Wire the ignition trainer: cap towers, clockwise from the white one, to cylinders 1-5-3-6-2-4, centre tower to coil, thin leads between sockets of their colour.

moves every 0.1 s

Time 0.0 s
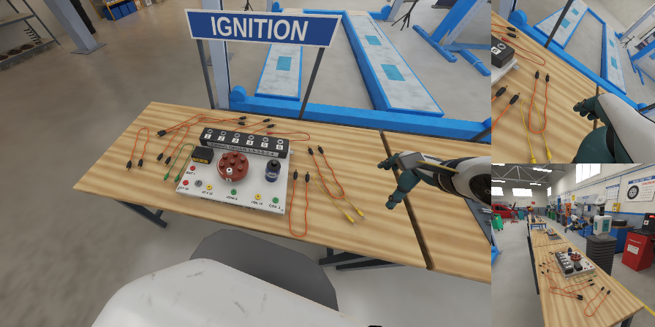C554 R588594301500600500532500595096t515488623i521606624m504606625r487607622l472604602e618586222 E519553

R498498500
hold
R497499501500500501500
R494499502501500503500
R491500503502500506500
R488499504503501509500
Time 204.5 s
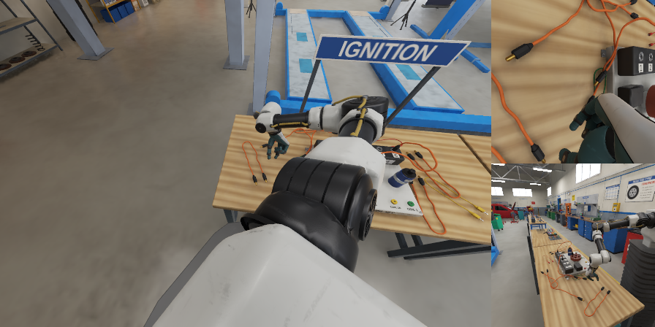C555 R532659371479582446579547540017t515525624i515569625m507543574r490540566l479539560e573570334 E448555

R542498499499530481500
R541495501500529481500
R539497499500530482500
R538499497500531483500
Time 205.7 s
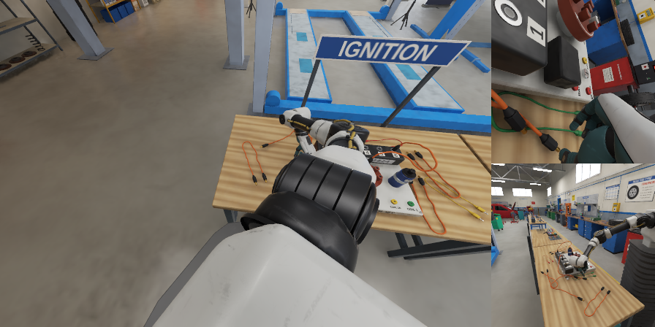C555 R567669371470591472568500427017t515525624i515569625m507543574r490540566l479539560e568587329 E448555

R498509497500501500500
hold
hold
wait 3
R498496498
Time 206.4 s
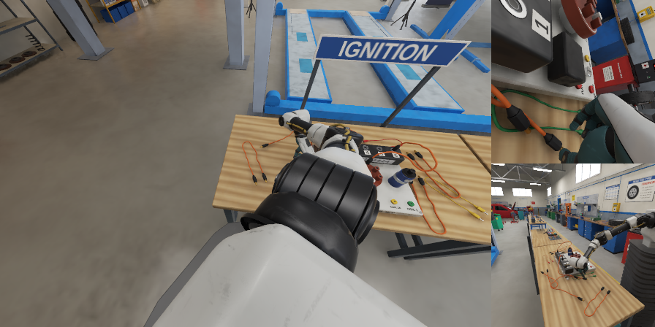C555 R566671371470591472568500427017t515525624i515569625m507543574r490540566l479539560e566590329 E448555

hold
hold
hold
R498504497500498500500
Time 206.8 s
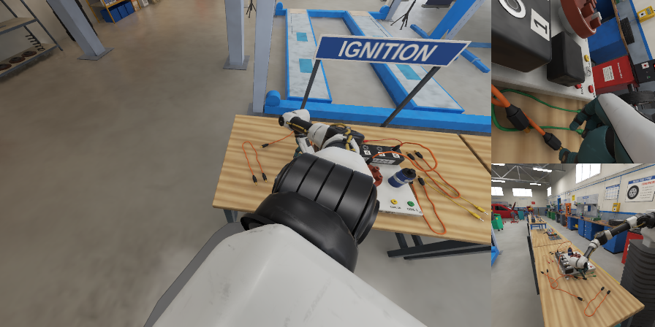C555 R566671371470591472568500427017t515525624i515569625m507543574r490540566l479539560e567590329 E448555

R496510497500496500500
R495514497500496500500
R497513497501497499500
R498511497
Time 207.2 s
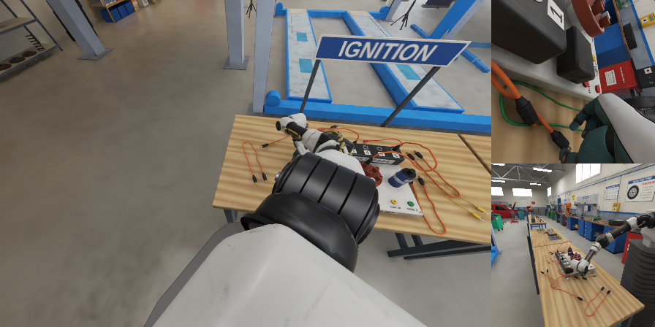C555 R565676370471591471571500430017t515525624i515569625m507543574r490540566l479539560e562596327 E448555

R499508498
R498505498
R498503498500500500500
hold
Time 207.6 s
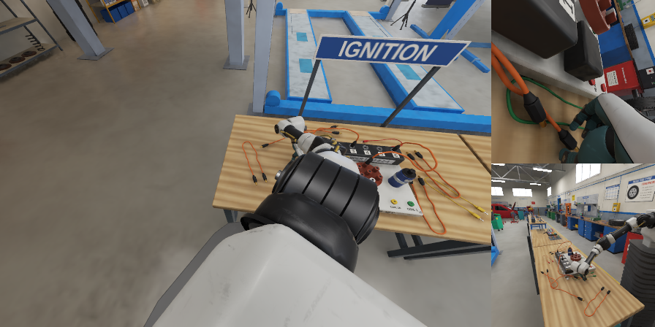C555 R565680370472592471572500431017t515525624i515569625m507543574r490540566l479539560e558600327 E448555

R499499497
hold
hold
Rt500505500i500496500
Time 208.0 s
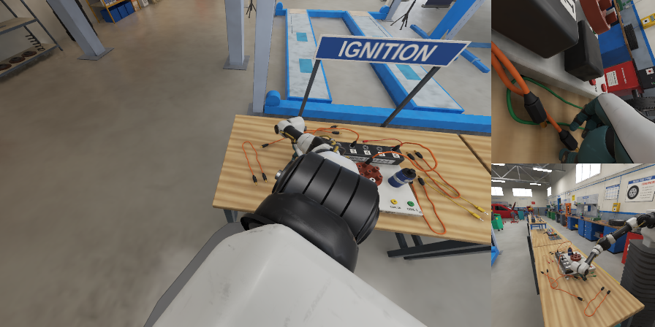C555 R565680370472592471572500431016t515525624i515569625m507543574r490540566l479539560e558600327 E448555

R498498498
hold
Rt500504500i500495500
Rt500504500
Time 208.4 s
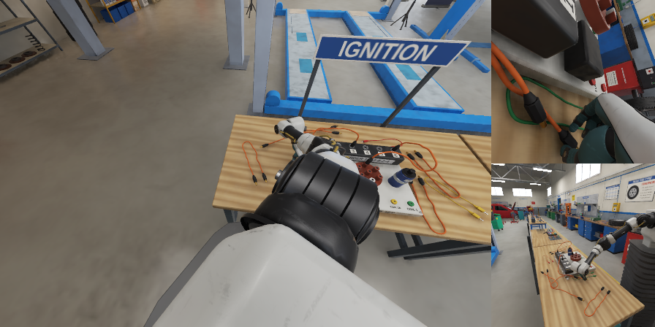C555 R565680370472592471572500431010t515530624i515567626m507543574r490540566l479539560e558600328 E448555

Ri501495500
Rt500504500i501493500
Rt500499500
Ri501492499
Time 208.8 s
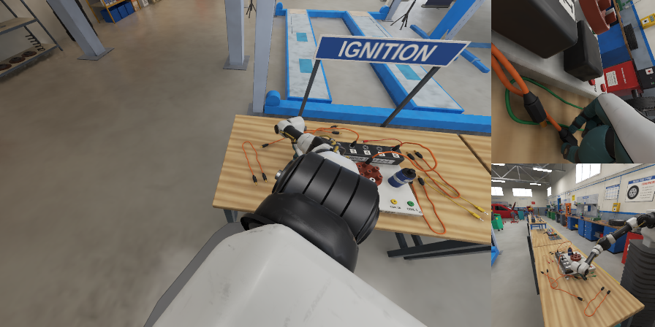C555 R565680370472592471572500431006t515532624i515564627m507543574r490540566l479539560e558600328 E448555

Ri501490499
hold
Rt500501500i501495499
Rt501512497i503485495m500500499r500500499l500500499
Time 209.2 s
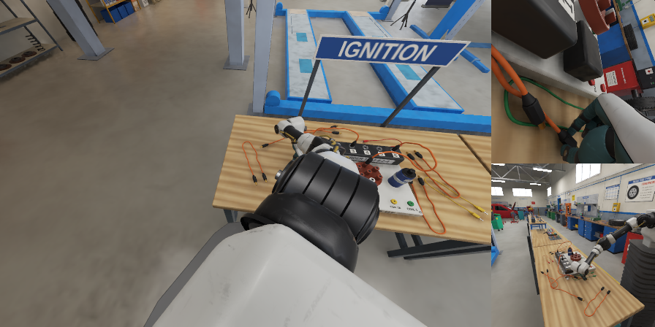C555 R565680370472591471572499431007t515531625i515561627m507543574r490540566l479539560e558600328 E448555

Rt502523493i504476490m500500497r500500497l501500497
Rt503529489i506470486
Rt503527489m500500497r500500497
Rm500500497r500500497l501501497
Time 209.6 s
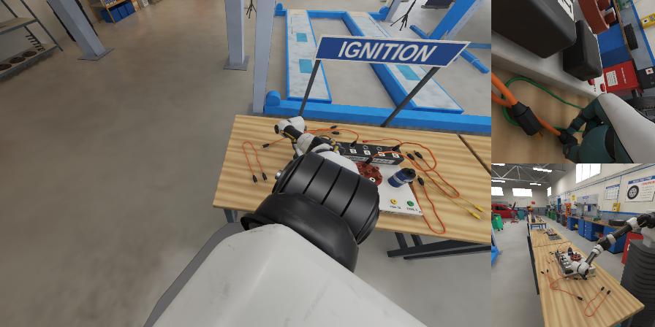C555 R565680370472592471572500430002t513534624i517559626m507543571r490540563l479539557e558600328 E448555

Rm500500497
Rt505527489m500500497r500500497
Rm500500497r500500497l500500498
hold
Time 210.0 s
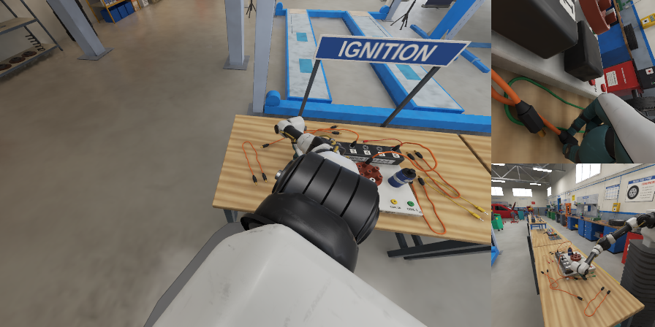C555 R565680370472592471572500431003t513534624i516559626m507544567r490540560l479540554e558600328 E448555

Rt505528489m500500497r500501497l500500498
hold
hold
R498492498500499501500t505530488i506469485m500501498r499501499l500501499
R498485498500498501500
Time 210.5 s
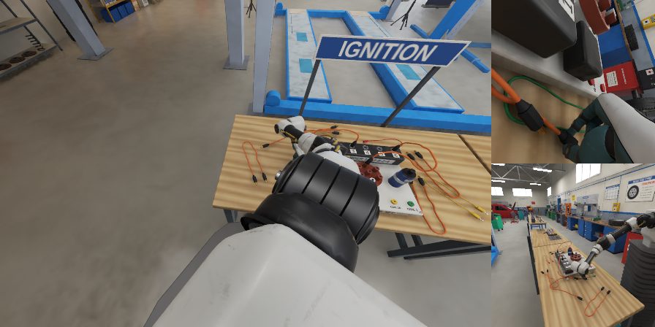C555 R565679370472591471572500431003t513534624i516558626m507544564r490541557l479540552e559599327 E448555

R500480499500496501500t505530487i506468484r499501499
R499479499499493502500t506530487r500502499l500501499
R497480501498484504500
R495483503498476506500
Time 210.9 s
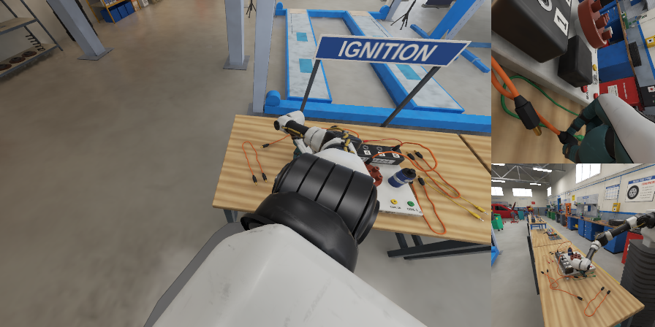C555 R565672370473590466581502441003t513534624i517558626m507545563r490543556l478542551e566593327 E448555

R490485509497471510500
R484487515496470514500
R480488519495470517500
R478489522495471518500
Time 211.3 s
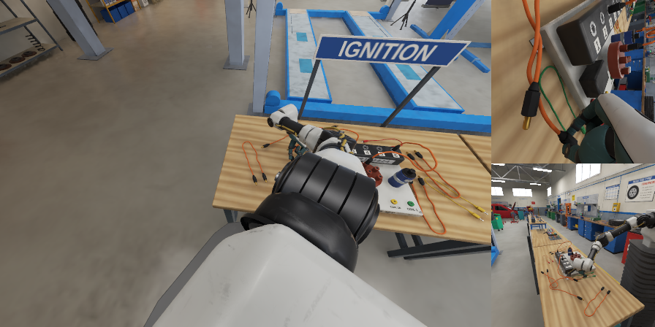C555 R558666377475581447597520485003t513534624i517558626m507545563r490543556l478542551e563594329 E448555

R479488524495472519500
R481485524494472519500
R486479523493472517500
R491475522493471514500
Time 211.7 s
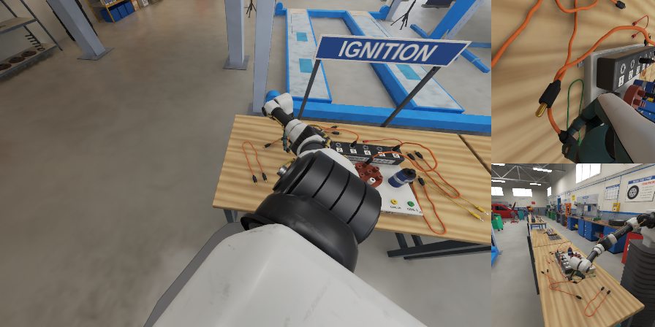C555 R552659387480569430587545519003t514534624i517558626m507545563r490543556l478542551e549596334 E448555

R498473518493469511500
R504472514493468509500
R509473509492467506500
R512475505491467503500t503530487
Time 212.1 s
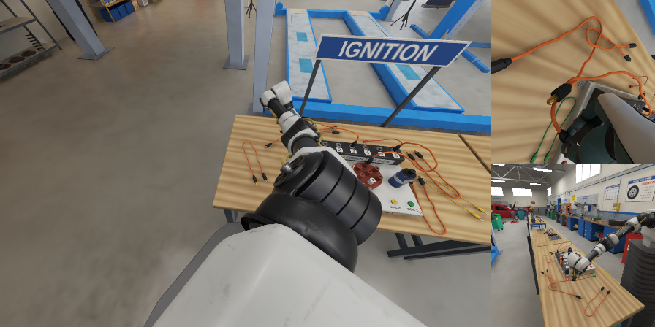C555 R555648393508559420565558549003t515534624i516558626m507545563r490543556l478542551e542593339 E448555

R516478500487468502500
R522481496483470502500
R524486491480472502500
R523490487478473502500
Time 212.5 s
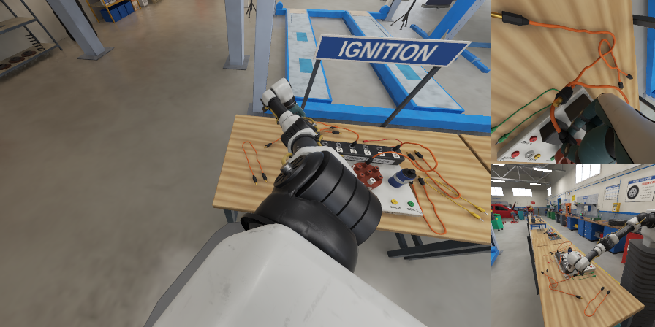C555 R566641392542539418539574555003t515534624i516558626m507545563r490543556l478542551e542593339 E448555

R522492485477475502500
R520493485477478501500t501530487
R517494487480483502500
R512495490484489503500
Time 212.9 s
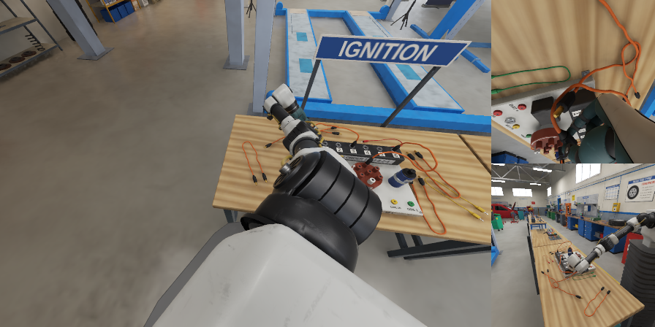C555 R575638388565515425523589538003t514534624i516559626m507545563r490543556l478542551e543595338 E448555

R506496493491495502500
R501497496497498501500
R499498497
R499498497500500500500
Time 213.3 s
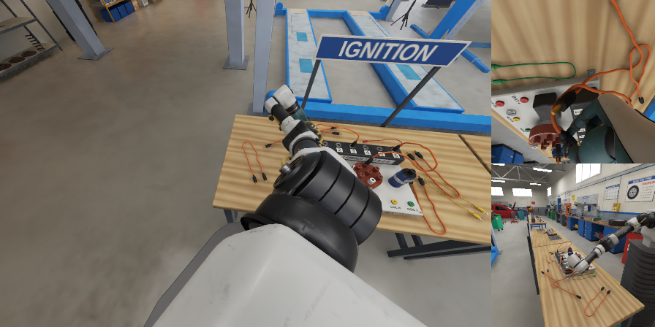C555 R576638387567512427521592534003t514534624i516559626m507545563r490543556l478542551e543595338 E448555

hold
hold
hold
hold
hold
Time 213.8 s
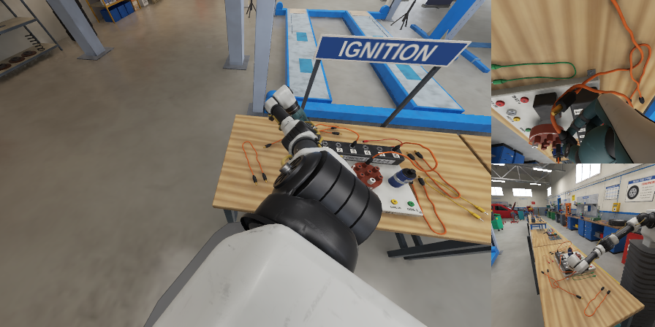C555 R576638387567512427521592534003t514534624i516559626m507545563r490543556l478542551e542595338 E448555

R500498496
hold
hold
hold
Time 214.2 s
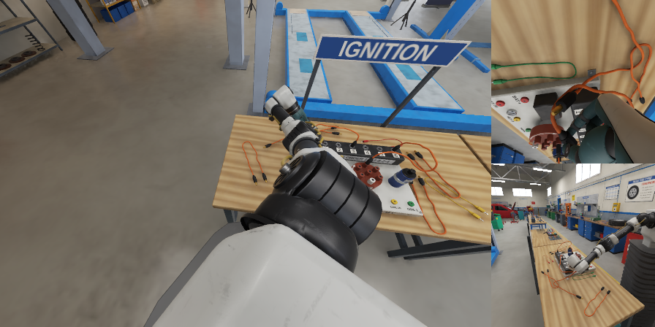C555 R576638387567512427521592534003t514534624i516559626m507545563r490543556l478542551e543595338 E448555

B499501498
B495506487
B490514469
B484522452
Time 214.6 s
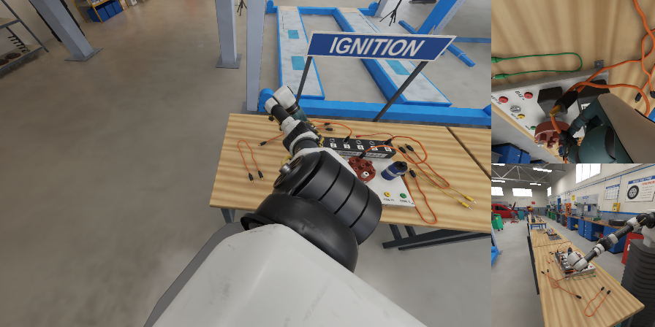C555 R576639386567512426521592533003t513534624i516559626m507545563r490543556l478542551e542595337 E448555

B480527442
B480528440
R500496494 B482525445
B486519458
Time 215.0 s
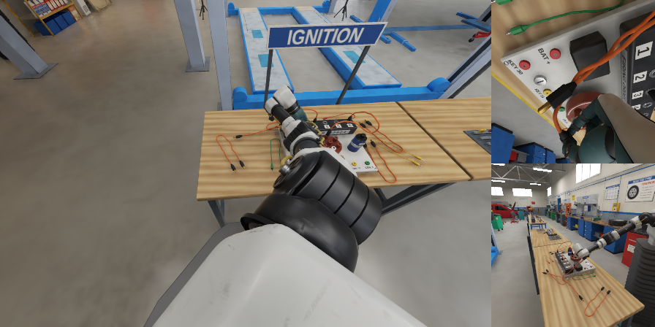C555 R576637387567513427521592535003t513534624i516559626m507545563r490543556l478542551e541595341 E448555

B492511476
hold
hold
hold
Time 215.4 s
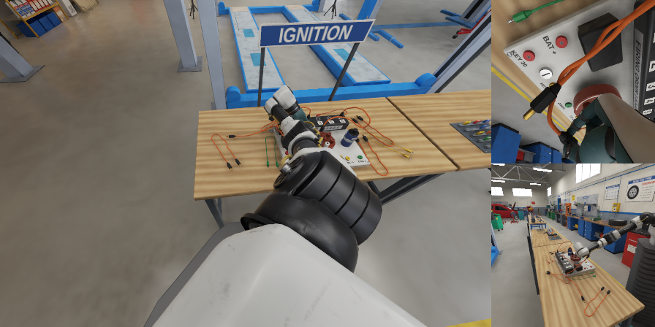C555 R576638387567512426521592534003t512534624i516558626m507545563r490543556l478542551e542595339 E448555

hold
hold
hold
hold
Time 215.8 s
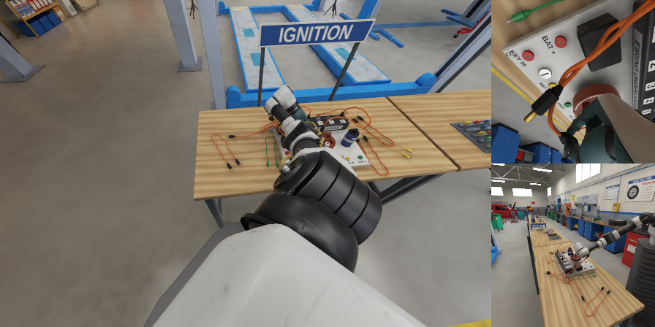C555 R576638387567512427521592534003t511534624i517558626m507545563r490543556l478542551e543595338 E448555

hold
hold
R495496502496495505500
R490492506492490510500
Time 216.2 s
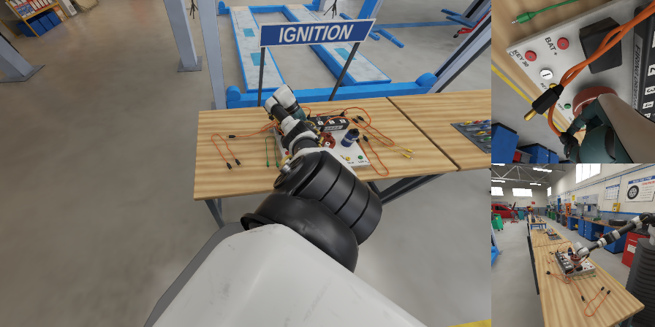C555 R575637388570512429515594531003t511534624i517558626m507545563r490543556l478542551e542595338 E448555

R485489509488484514500
R482487511486481517500
R480486514485478519500
R480485515484477519500
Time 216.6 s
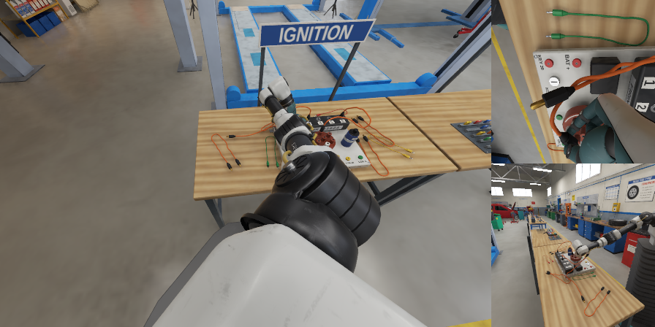C555 R569634394582518445488598514003t511534624i517558626m507545563r490543556l478542551e536592341 E448555

R483486515485475517500
R485487516486472514500
R491489515489469507500t506529488
R496492512492468501500
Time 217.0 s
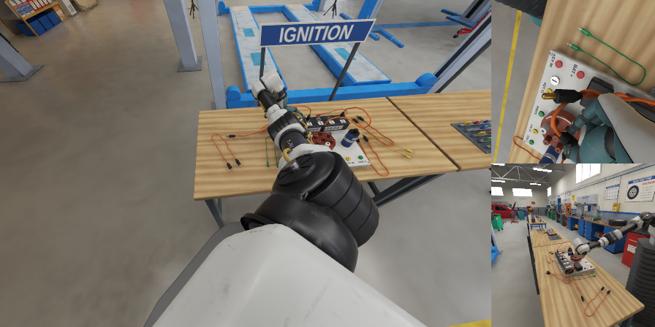C555 R564629404595526483471594482003t511534624i517558626m507545563r490543556l478542551e531590343 E448555

R502495508493469496500
R506496505492470494500
R514496502485473494500
R522497501478477495500
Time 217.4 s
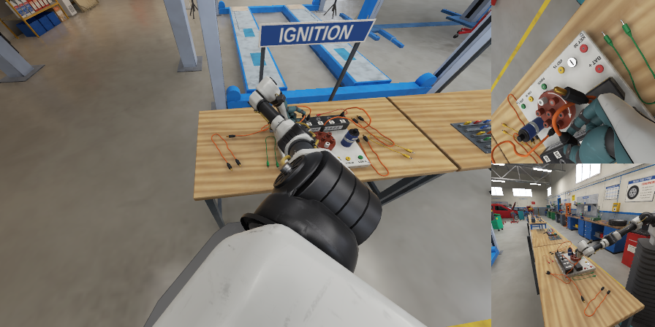C555 R566628408597520516488591461003t511534624i517558626m507545563r490543556l478542551e539597337 E448555

R526499499474479494500
R526502496473480493500t507530487
R524504493475479491500
R521503491477477488500
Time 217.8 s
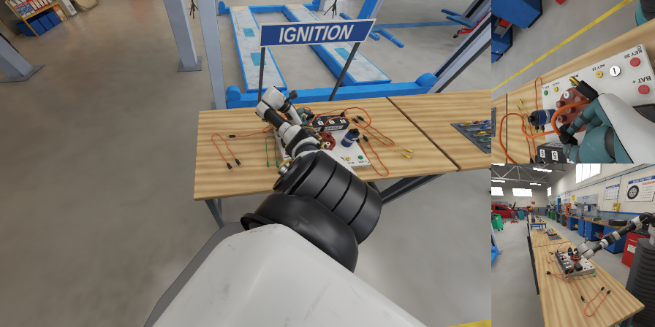C555 R578630408589520541519567428003t512534624i517558626m507545563r490543556l478542551e546599334 E448555

R519502489478477487500
R518501488478478487500
R518502489476480487500
R518503489474483487500
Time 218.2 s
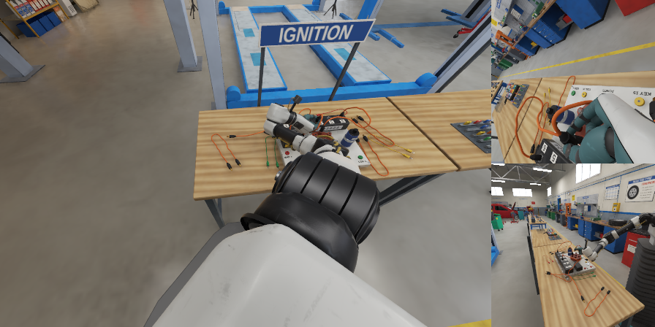C555 R585632406576522561553533422003t512534624i517558626m507545563r490543556l478542551e560600326 E448555

R515506491473488491500
R511510494474493495500
R506514497479498498500
R501516499485501501500
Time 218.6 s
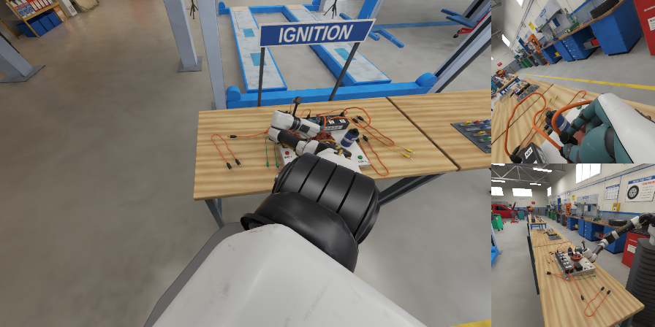C555 R590637404573535559562505421003t512534624i517558626m507545563r490543556l478542551e561601324 E448555

R498515499492501502500
R498513499
R499507498500500500500
R499501498
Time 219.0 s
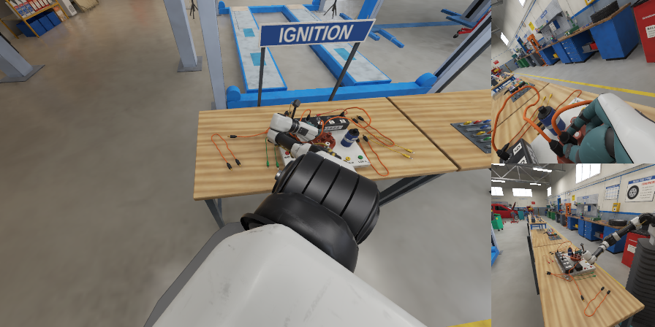C555 R590643404573541555561500420003t512534624i517558626m507545563r490543556l478542551e556605324 E448555

hold
hold
hold
hold
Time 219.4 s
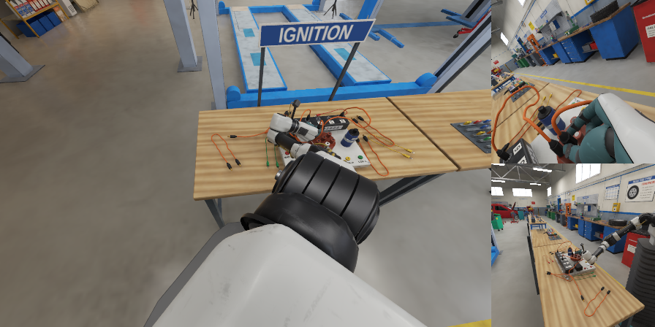C555 R589643404573541555561500420003t512534624i517558626m507545563r490543556l478542551e556605324 E448555

R500497499
R500497500
hold
hold
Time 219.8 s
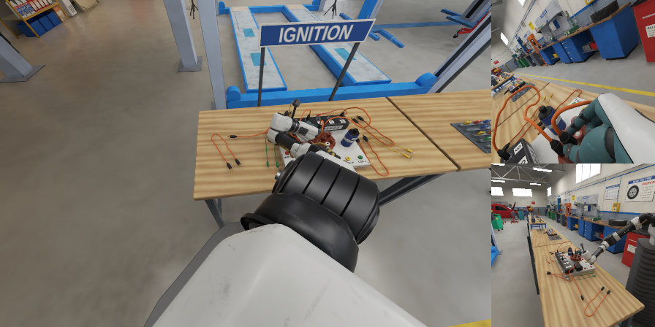C555 R590643404573541555561500420003t512534624i517558626m507545563r490543556l478542551e556605324 E448555

hold
hold
hold
R500498498501500503500
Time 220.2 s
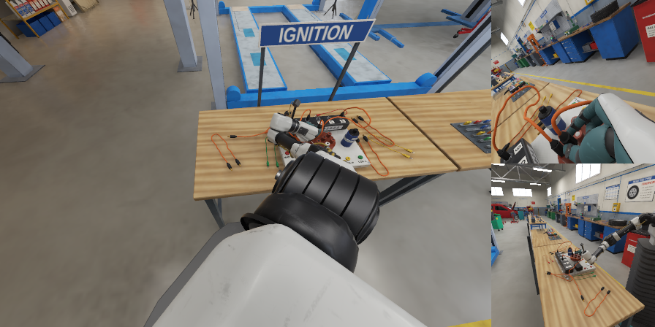C555 R590643404573541555561500420003t512534624i517558626m507545563r490543556l478542551e556605324 E448555

R499499498503500506500
R500499498504500507500
R500500498503500507500
R499499498502500505500
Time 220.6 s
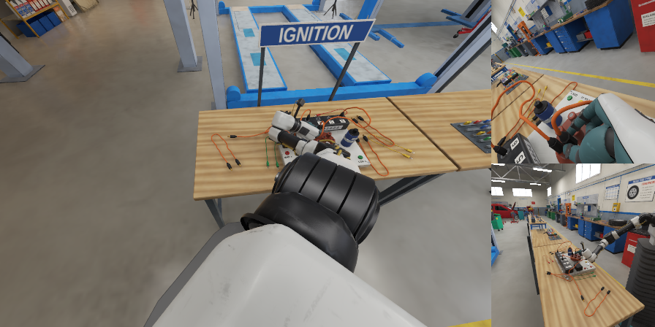C555 R590644404568545558560510421003t512534624i517558626m507545563r490543556l478542551e561601324 E448555

hold
hold
hold
hold
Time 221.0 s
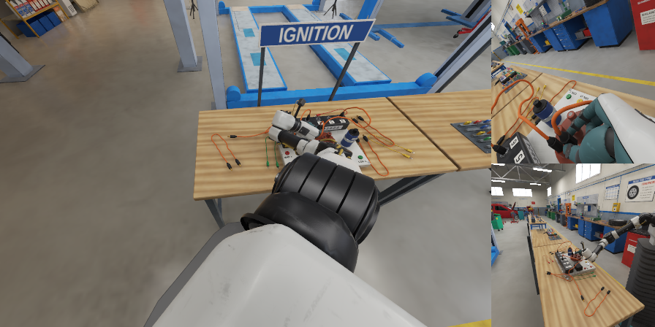C555 R589644404568545558560511421003t512534624i517558626m507545563r490543556l478542551e562600324 E448555

R499499499
R499501499
R499502498
R499502498
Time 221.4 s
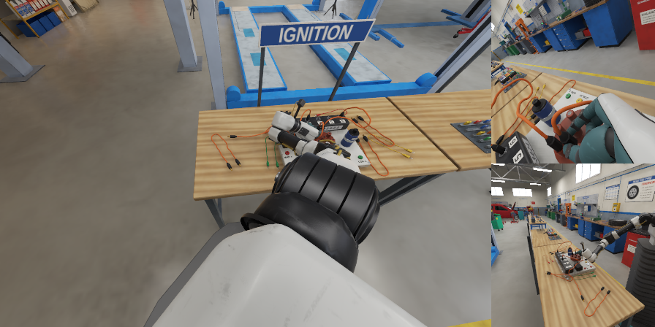C555 R589645404568546558560511421003t512534624i517558626m507545563r490543556l478542551e561601323 E448555

R499502499
R500502499
R500502499
R499500499
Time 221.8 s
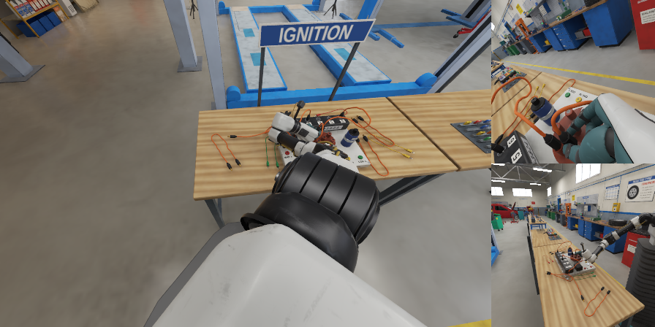C555 R590647404568545558560511421003t512534624i517558626m507545563r490543556l478542551e560603323 E448555

hold
R499499498
hold
hold
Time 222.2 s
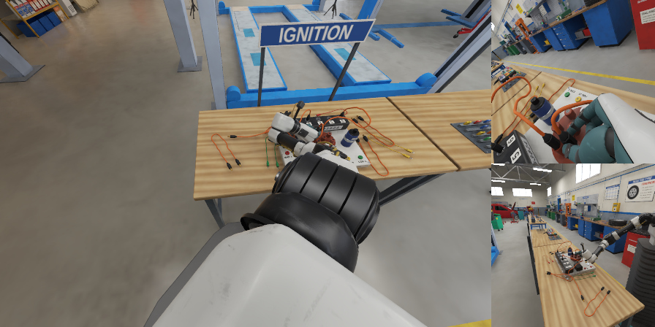C555 R589647404568545558560511421003t513534624i517558626m507545563r490543556l478542551e559603323 E448555

hold
R500498499
Rt506532486i506467483
R499499499t507539480i508460476
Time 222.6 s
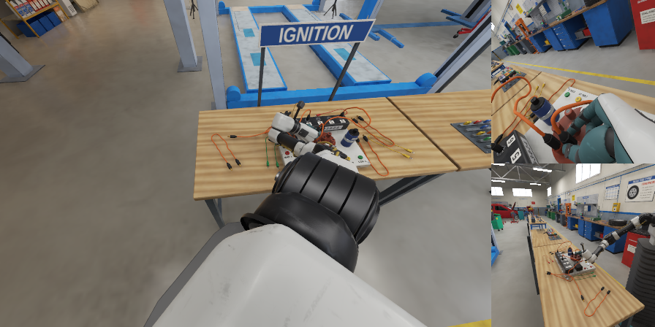C555 R589647404568545558560511421003t513534624i516558626m507545563r490543556l478542551e559603323 E448555

R499500499i508459476
R499502499t507540479
R498504499
R498505500
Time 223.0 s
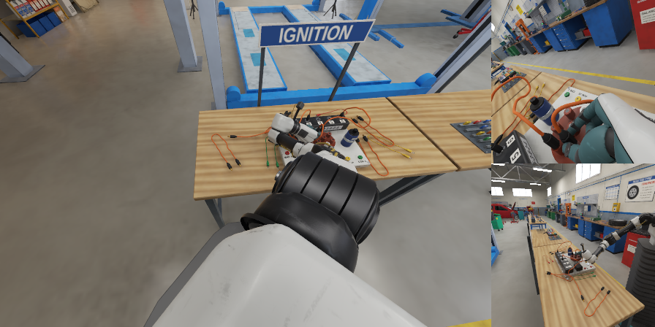C555 R589648404568545558560511421002t514535624i516559626m507545563r490543556l478542551e558604324 E448555

R498506500
R498508500
R498507501
hold
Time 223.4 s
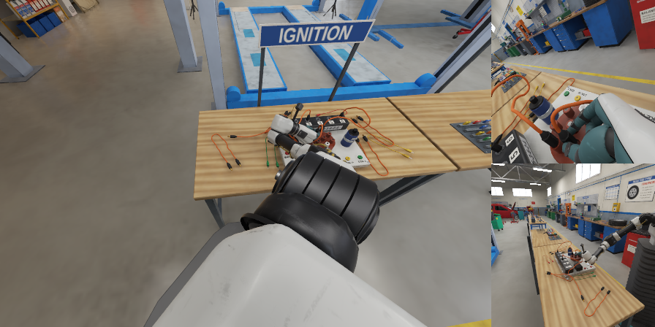C555 R589650405569544558560511421002t514535624i516559626m507545563r490543556l478542551e556605324 E448555

hold
R498505500
hold
hold
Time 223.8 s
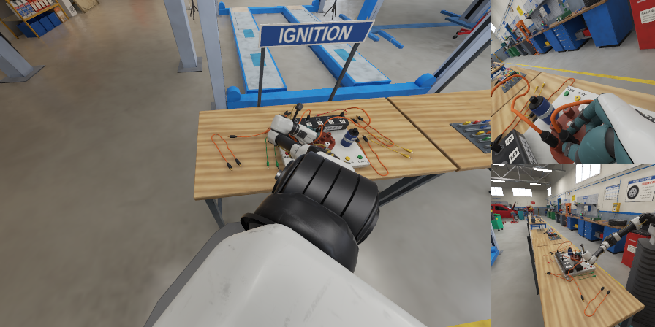C555 R589650405569544558560511421002t514535624i517559626m507545563r490543556l478542551e555605325 E448555

hold
R499501499t505535482i507461478r500500501l500500501
R499497499t503519492i503478490m500498503r500499504l501498502
R500496499t501499499i499500498m500500506r500498508l501498505
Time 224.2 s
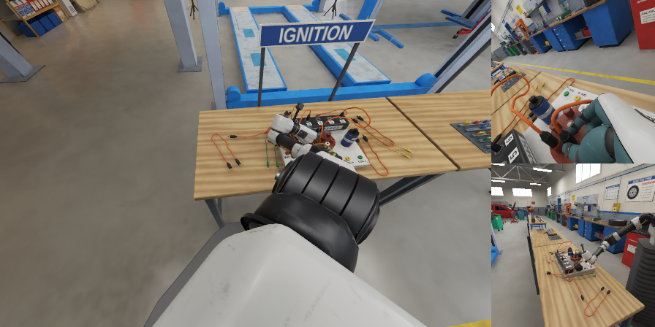C555 R589649404568545557560511421003t513534624i516559626m507544565r490542558l478540552e557605324 E448555

R499495499t502491500i499509499m500499507r500499506l501498507
R499492499t502491500i499510499r500499504l500499506
R499489499t502491501i500509500m499500502r500500504
R500488499t500497501i500503500m499500502r500500504l500500502
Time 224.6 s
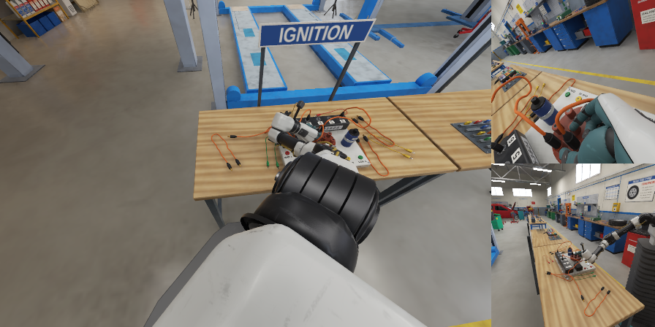C555 R589647404568546558560511421017t515525624i515570625m506544570r490541565l479539559e559603323 E448555

R501489499i500499500m500500502r500500505
Rm500500502r499499504
R500496499t500501500m500500502
Rm500500502r500499501
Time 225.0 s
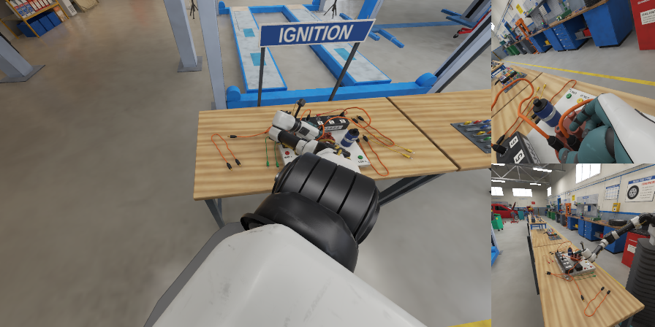C555 R590645404568546558560511421016t515525625i515568625m506543573r490540569l479539560e561601324 E448555

Rm500500502
hold
Rt500506500i500496501r500500498
R498498498r500501497
